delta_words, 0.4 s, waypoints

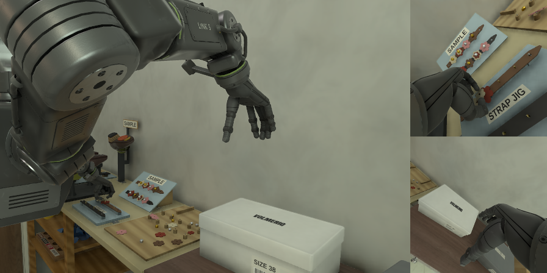R 78 75 614, 0 100 0, 73 0 68, 81, tips 13 -10 103, 18 89 104, 3 90 105, -11 90 102, -24 88 86. L -425 453 1299, -3 100 3, -76 0 -66, 9, tips 14 -23 91, 15 -53 92, 5 -36 61, -8 -34 55, -18 -33 49. Base. Camera 494, 0 13 99, 100 -2 0

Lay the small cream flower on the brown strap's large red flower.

R right 0 tipaway 0 L right 2 down 10 away 1 tipaway 1 tipleft 1 close 2t500499499i500502500m500500500r500500499l500500500 B500500500
